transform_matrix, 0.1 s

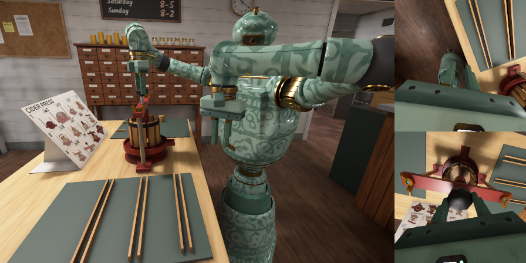R 508 -204 310, 1 0 -100, -5 100 0, 53. L 418 242 227, 0 0 -100, 53 -85 0, 22. Base. Camera 726 628 442, -48 -80 -36, -86 51 2
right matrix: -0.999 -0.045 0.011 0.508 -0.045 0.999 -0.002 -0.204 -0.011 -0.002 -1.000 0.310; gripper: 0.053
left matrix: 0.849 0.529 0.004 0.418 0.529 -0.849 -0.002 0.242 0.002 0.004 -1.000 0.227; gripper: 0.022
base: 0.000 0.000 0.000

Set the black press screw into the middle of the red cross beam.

right matrix: -0.903 0.429 -0.002 0.504 0.429 0.903 0.000 -0.204 0.002 -0.001 -1.000 0.308; gripper: 0.043
left matrix: 0.848 0.529 0.005 0.416 0.529 -0.848 -0.002 0.242 0.003 0.004 -1.000 0.228
